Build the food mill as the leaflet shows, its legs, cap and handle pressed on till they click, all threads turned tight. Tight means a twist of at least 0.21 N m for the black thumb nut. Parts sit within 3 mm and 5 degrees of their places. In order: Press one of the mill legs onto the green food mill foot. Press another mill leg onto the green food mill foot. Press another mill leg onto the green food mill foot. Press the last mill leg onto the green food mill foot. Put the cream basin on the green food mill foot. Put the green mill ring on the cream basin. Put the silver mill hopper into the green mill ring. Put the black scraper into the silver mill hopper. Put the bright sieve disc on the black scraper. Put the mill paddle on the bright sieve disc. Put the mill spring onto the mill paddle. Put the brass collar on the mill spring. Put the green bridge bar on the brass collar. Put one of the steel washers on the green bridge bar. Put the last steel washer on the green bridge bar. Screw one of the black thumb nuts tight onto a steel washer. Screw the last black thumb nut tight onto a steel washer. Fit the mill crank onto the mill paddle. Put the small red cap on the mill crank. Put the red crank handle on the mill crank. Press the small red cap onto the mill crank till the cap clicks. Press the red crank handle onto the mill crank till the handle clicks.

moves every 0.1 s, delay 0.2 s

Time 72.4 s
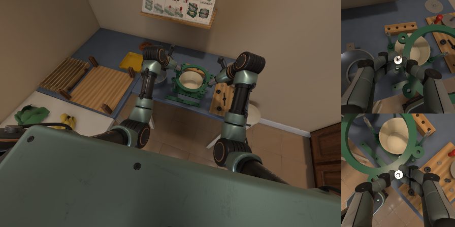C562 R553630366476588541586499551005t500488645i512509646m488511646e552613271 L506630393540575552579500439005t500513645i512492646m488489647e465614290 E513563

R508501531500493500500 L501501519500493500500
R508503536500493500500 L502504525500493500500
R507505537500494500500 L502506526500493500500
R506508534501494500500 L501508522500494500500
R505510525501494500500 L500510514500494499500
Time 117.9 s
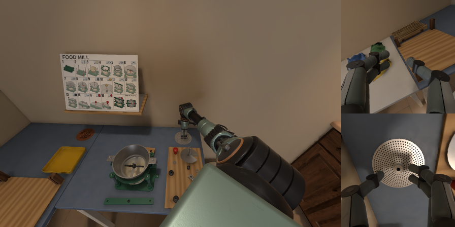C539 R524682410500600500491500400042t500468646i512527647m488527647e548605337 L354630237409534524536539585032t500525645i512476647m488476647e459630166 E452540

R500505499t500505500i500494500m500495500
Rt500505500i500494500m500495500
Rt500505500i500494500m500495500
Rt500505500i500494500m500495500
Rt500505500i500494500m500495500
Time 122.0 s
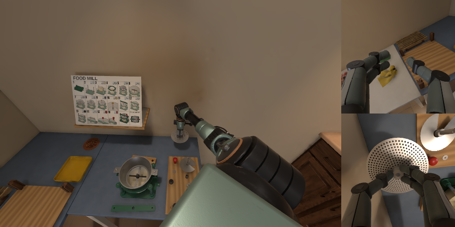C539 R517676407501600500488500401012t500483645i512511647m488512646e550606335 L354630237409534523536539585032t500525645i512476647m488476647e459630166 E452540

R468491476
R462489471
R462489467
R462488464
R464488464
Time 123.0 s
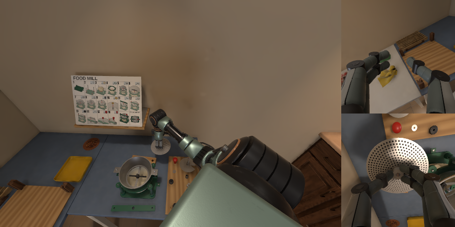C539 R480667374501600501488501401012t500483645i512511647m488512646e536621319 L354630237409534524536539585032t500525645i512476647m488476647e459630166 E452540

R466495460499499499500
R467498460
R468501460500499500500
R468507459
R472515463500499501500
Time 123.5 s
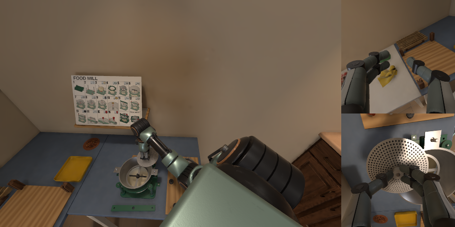C539 R462666353501600500489500401012t500483645i512511647m488512646e519627301 L354630237409534524536539585032t500525645i512476647m488476647e459630166 E452540

R476523467499498501500
R485524477
R492519487
R497510495
R500503498
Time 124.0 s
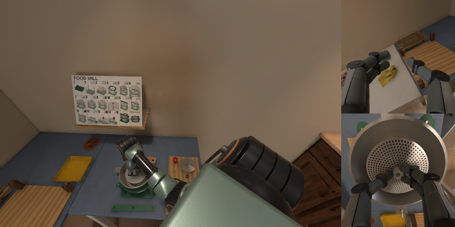C539 R451677339501600500491500400012t500483645i512511647m488512646e510628288 L354630238409534524536539585032t500525645i512476647m488476647e459630167 E452540

hold
hold
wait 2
R502499500
hold
R502499500
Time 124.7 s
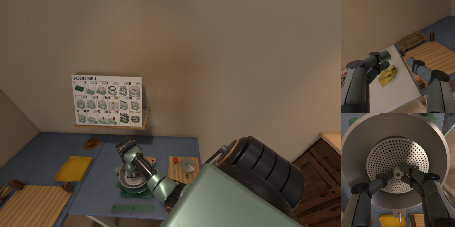C539 R450678338501600500491500400012t500483645i512511647m488512646e510628287 L354630238409534524536539585032t500525645i512476647m488476647e459630167 E452540

hold
hold
hold
R502501502499500503500
R503504503499500505500
R503505503499500504500
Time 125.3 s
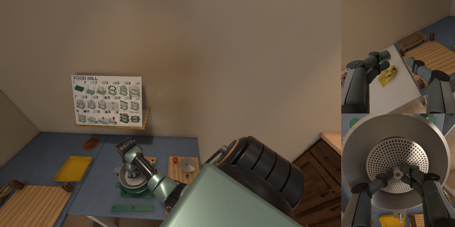C539 R451678339500600499491499400012t500483645i512511647m488512646e511628288 L354630237409534524536539585032t500525645i512476647m488476647e459630167 E452540

R502505501
R501504500500500501500
R501503500
R501503500
R501503499
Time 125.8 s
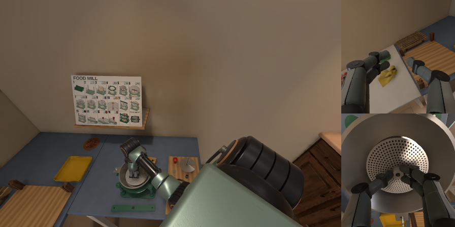C539 R451682340495600498491498400012t500483645i512511647m488512646e514629288 L354630237409534524536539585032t500525645i512476647m488476647e459630166 E452540

hold
hold
hold
R501505500
R501511500
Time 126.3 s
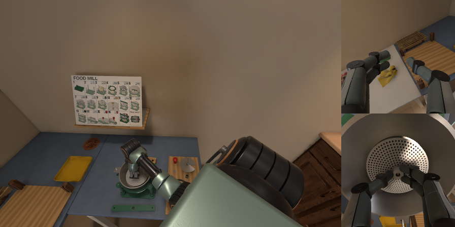C539 R451683340495600498491498400012t500483645i512511647m488512646e514629288 L354630237409534524536539585032t500525645i512476647m488476647e459630166 E452540

R501511500
R501507499t500506497i500495498m500496498
Rt500502499i500498499m500499499
R501499499t500499500i500501500m500501500
Rt500498500i500502500m500502500
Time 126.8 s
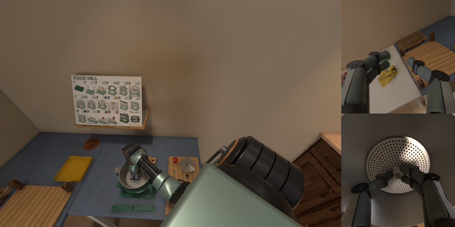C539 R451687340495600498491498400013t500482645i512511647m488513646e514629289 L354630237409534524536539585032t500525645i512476647m488476647e459630166 E452540

Rt500497500i500504500m500503500
Rt500496500i500504500m500505500
Rt500495500i500509500m500507500
Rt500498500
Rt500501500i500505500
R501497500t500501500
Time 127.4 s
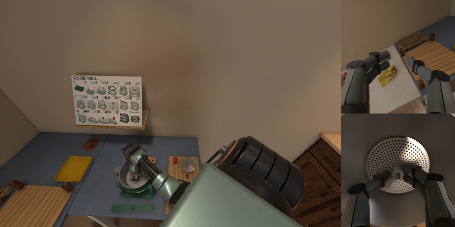C539 R451687340495600498491498400026t500476645i512519647m488520646e514629289 L354630237409534524536539585032t500525645i512476647m488476647e459630167 E452540

R502487500t500501500
R503477501500502500500
R508474504500509499500
R514474507501516498500
R523475512501523497500
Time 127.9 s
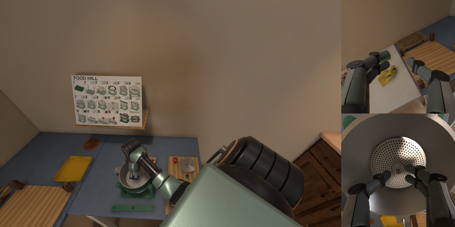C539 R453679341495600499485498401026t500478645i512521647m488521646e515629289 L354630238409534524536539585032t500525645i512476647m488476647e459630167 E452540

R532476516500529497500
R540482520500530496500
R545489523499529496500
R548496524498528496500
R548501523498526496500
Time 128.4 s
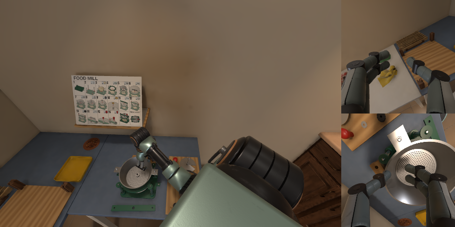C539 R470669350501600500439501421026t500478645i512521647m488521646e528629299 L354630238409534524536539585032t500525645i512476647m488476647e459630167 E452540

R548504523498524497500
R548507523499522498500
R549509523499521499500
R547511523499520500500
R546512523499519500500
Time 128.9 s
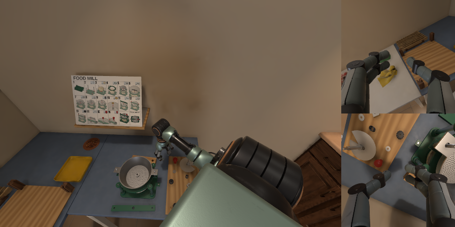C539 R497672363505600495411503455026t500478645i512521647m488521646e554621314 L354630237409534524536539585032t500525645i512476647m488476647e459630166 E452540

R546513522500518501500
R546514523502517502500 L500500499
R542514522503516502500
R535511518504513502500
R524507512504509502500
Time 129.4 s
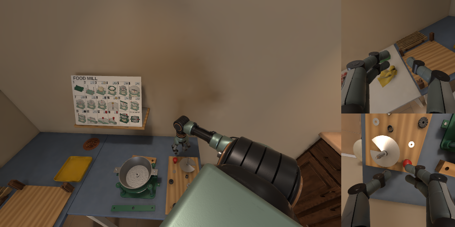C539 R521680376501600495401501487026t500478645i512521647m488521646e574607322 L353630238409534524536539585032t500525645i512476647m488476647e458630166 E452540

R512503506503505501500
R503500501
hold
R500499498500500500500
hold
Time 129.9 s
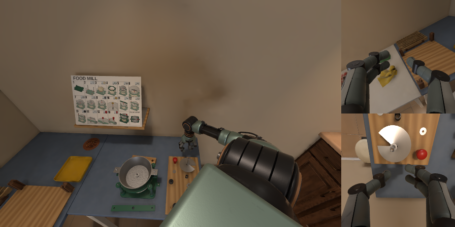C539 R527682380499600499400499496026t500478645i512521647m488521646e579602323 L353630238409534524536539585032t500525645i512476647m488476647e458630167 E452540

hold
B501509502
B502523504
R498497497 B502538507
B503549509
B503555510
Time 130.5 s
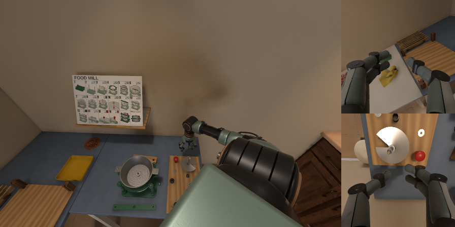C540 R526683378499600498400499497026t500478645i512521647m488521646e574602319 L352629236409533523536539585032t500525645i512476647m488476647e454629161 E452540

B503554510
B503547509
B502534507
B501519504
hold
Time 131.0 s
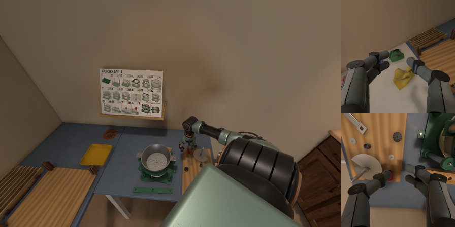C539 R528682380500600499400500496026t500478645i512521647m488521646e580602324 L354631238409534524537538585032t500525645i512476647m488476647e460630167 E452540

hold
hold
hold
hold
hold
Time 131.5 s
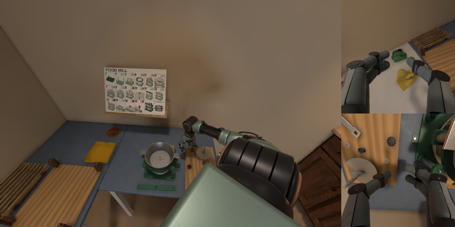C540 R527683379499600498400499496026t500478645i512521647m488521646e578602322 L353629237409534524536539585032t500525645i512476647m488476647e457630165 E452540

hold
hold
hold
hold
R510502500499505501500t500495500i500505500m500505500
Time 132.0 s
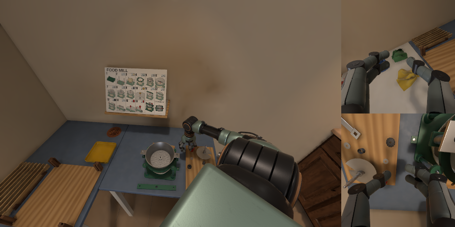C539 R527682380499600499400499496026t500478645i512521647m488521646e579602323 L353630238409534524536539585032t500525645i512476647m488476647e459630167 E452540

R522506499497510502500
R535508493493513501500
R545510488491514501500
R549510496494514500500
R549510510499512498500
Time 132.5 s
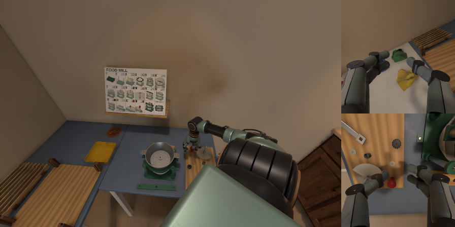C539 R539686378497600492401498512035t500473645i512525647m488526646e586595324 L353630238409534524536539585032t500525645i512476647m488476647e459630167 E452540

R542509524504510497500
R536508532507508497500
R525506530508506497500
R516504522507504498500
R508501510
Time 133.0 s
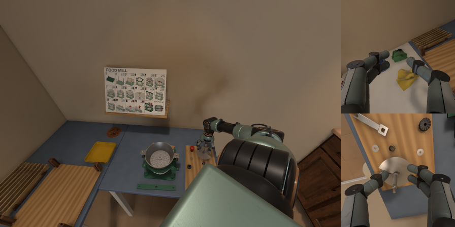C539 R562691388498600495405500531036t500473645i512526647m488526646e585594326 L353630238409534524536539585032t500525645i512476647m488476647e458630167 E452540

R503499502
R500499499501500499500
hold
hold
R500498499
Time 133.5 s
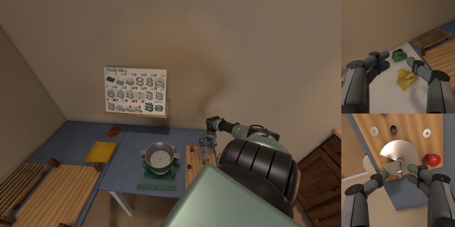C539 R565693393500600500406500534036t500473645i512526647m488526646e583595326 L353630238409534524536539585032t500525645i512476647m488476647e458630167 E452540

hold
hold
R499498498
hold
hold
hold
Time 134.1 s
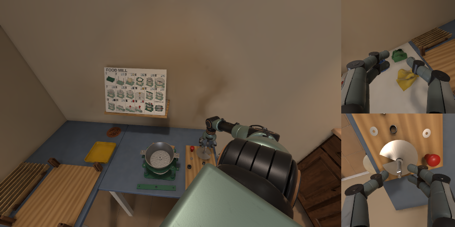C539 R564692393500600500406500534036t500473645i512526647m488526646e584595326 L353630238409534524536539585032t500525645i512476647m488476647e458630167 E452540

R500508499
R500519498500501500500
R500524498
R500524498
R500522498
R500519499t500504500i500495500m500496500
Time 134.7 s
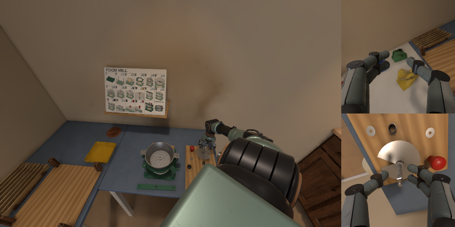C539 R565701393500600500406500535036t500473645i512526647m488526646e576603325 L353630238409534524536539585032t500525645i512476647m488476647e458630167 E452540

R500515499i500494500
R500509498t500504500m500495500
Rt500504500i500494499m500495500
R500500499t500504500i500494499m500496500
Rt500504500i500495500m500496500
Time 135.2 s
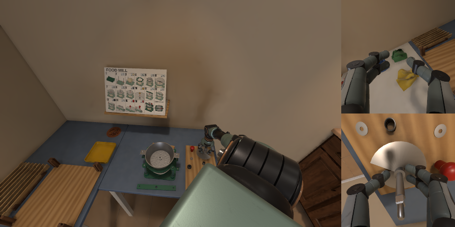C539 R565709393500600500406500535028t500477645i512520647m488522646e569607326 L353630238409534524536539585032t500525645i512476647m488476647e458630166 E452540

Rt500504500i500496500m500496500
Rt500504500i500496500m500496500
Rt500504500i500501500m500496500
Rt500504500m500495500
Rt500501500i500499500m500500501
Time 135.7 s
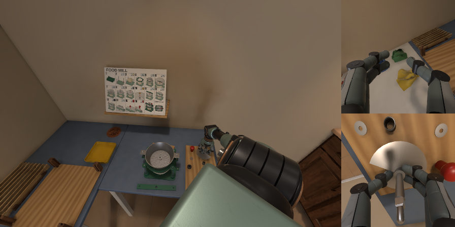C539 R564710393500600500406500535017t500482645i512515647m488517646e568607326 L353630238409534524536539585032t500525645i512476647m488476647e458630167 E452540

Rt500504498i500495498m500497498
Rt500509496i500491497m500493497
R500499498
R500499498i500493498
hold
hold
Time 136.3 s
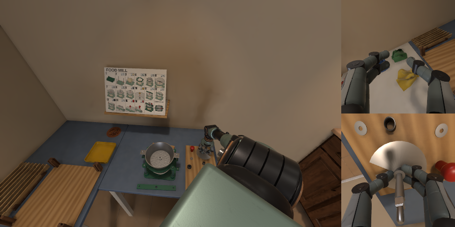C539 R564710393500600500406500535013t500484645i512514646m488515646e568607326 L353630238409534524536539585032t500525645i512476647m488476647e458630166 E452540

R500489498
R500479499
R498474500
R494471499
R485465501t500509497i500492497m500493497
R477459501499499500500t500510496i500491497m500492497
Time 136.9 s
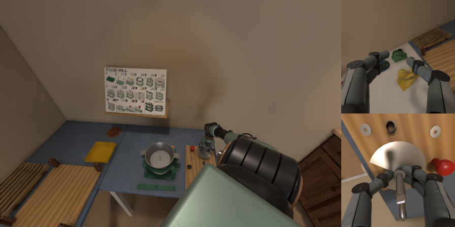C539 R564702393500600500406500535013t500484645i512514646m488515646e578602325 L353630237409534524536539585032t500525645i512476647m488476647e458630166 E452540

R469457500t500511496i500490497m500491497
R466460497
R462463495
R460465493
R457468490500501501500
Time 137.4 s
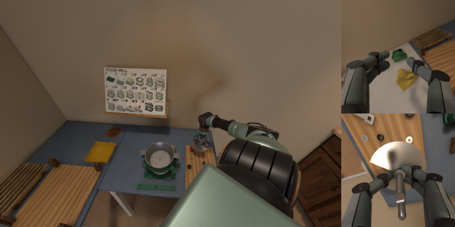C539 R549681393501600500406501534013t500485645i512514647m488514646e584591329 L353630237409534524536539585032t500525645i512476647m488476647e458630166 E452540

R457472489
R455475488499501500500
R454478487
R452481485
R453484483
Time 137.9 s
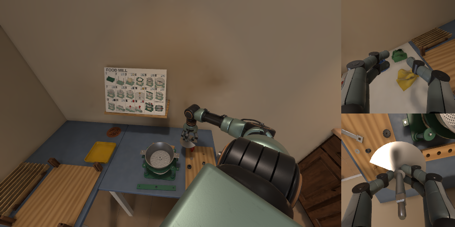C539 R525666388500600499406501535012t500485645i512514647m488514646e576597330 L353630238409534524536539585032t500525645i512476647m488476647e458630166 E452540

R452488481501501501500
R452492481
R453499478
R456508477500499500500
R462520475500498500500
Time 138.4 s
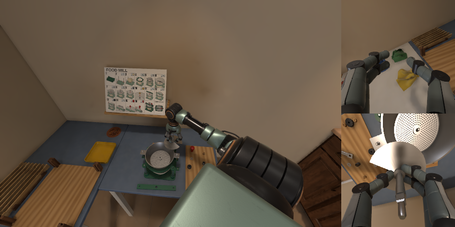C539 R499660379500600499407500536012t500485645i512514647m488514646e555614325 L353630237409534523536539585032t500525645i512476647m488476647e459630166 E452540

R472528476500497500500
R484528482500497500500
R492522487
R498511493
hold
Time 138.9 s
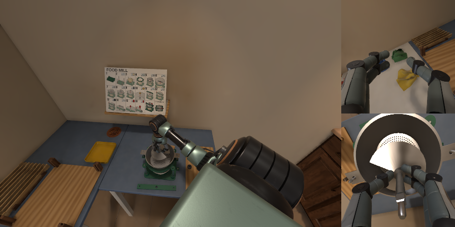C539 R483673368500600499405501532012t500485645i512514647m488514646e541624314 L354630237409534524536539585032t500525645i512476647m488476647e459630167 E452540

hold
hold
hold
R502501499498500502500
R503504500495500504500
R503505500495500503500
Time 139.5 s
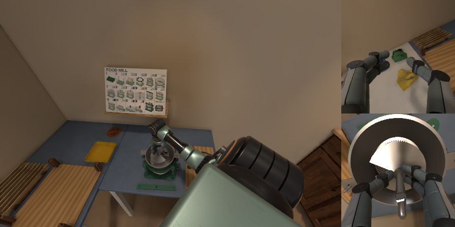C539 R483675367500600499405500532012t500485645i512514647m488514646e541624313 L354630237409534524536539585032t500525645i512476647m488476647e459630166 E452540

R502504500
R501503499499500501500
R500503499
R501503499
R501503498
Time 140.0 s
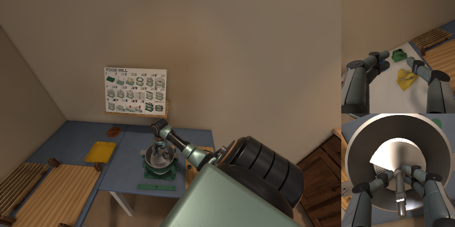C539 R483678367496600493405498532012t500485645i512514647m488514646e542623315 L354630237409534524536539585032t500525645i512476647m488476647e459630166 E452540

hold
R500499499
hold
hold
R501503499
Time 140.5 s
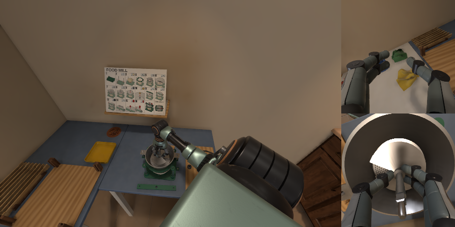C539 R483680367496600493405498532012t500485645i512514647m488514646e542624314 L354630237409534524536539585032t500525645i512476647m488476647e459630166 E452540

R501507499i500490496
R501507499
R500505499t500508497i500492497m500494498
Rt500503499i500497499m500498499
Rt500499500i500501500m500501500
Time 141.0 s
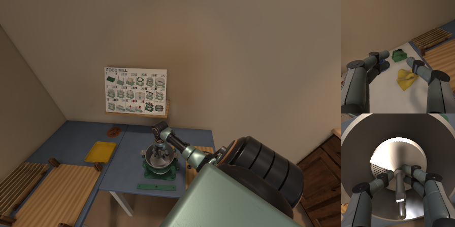C539 R483683367496600493405499532012t500485645i512514647m488514646e541624314 L354630237409534524536539585032t500525645i512476647m488476647e459630166 E452540

R501499499t500498500i500503500m500502500
Rt500497500i500504500m500504500
Rt500496500i500504500m500504500
Rt500493500i500508500m500507500
Rt500495500i500506500m500505500
hold
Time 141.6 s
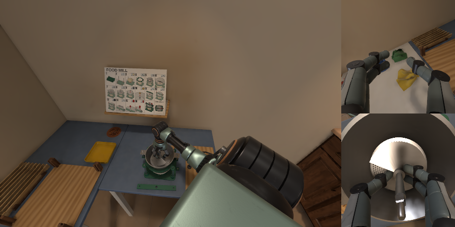C539 R483683367496600493405498532023t500479645i512519647m488519646e541624314 L354630238409534524536539585032t500525645i512476647m488476647e459630166 E452540

hold
hold
hold
R501499500
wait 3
R501487500
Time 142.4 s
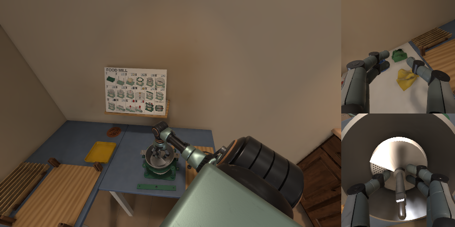C539 R484683367496600493405498532030t500476645i512523647m488523646e541624314 L354630238409534524536539585032t500525645i512476647m488476647e459630166 E452540

R501475501
R502468501
R502467501
R502467501
R503466502t500499500m500501500
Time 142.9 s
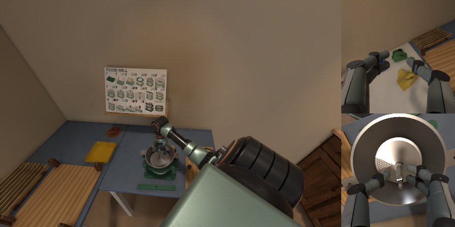C539 R484671368496600493405498532030t500476645i512523647m488523646e544622317 L354630238409534524536539585032t500525645i512476647m488476647e459630166 E452540

R510469506501501500500
R520472510
R535486511502500499500
R546501511502499499500
R550513508502498499500
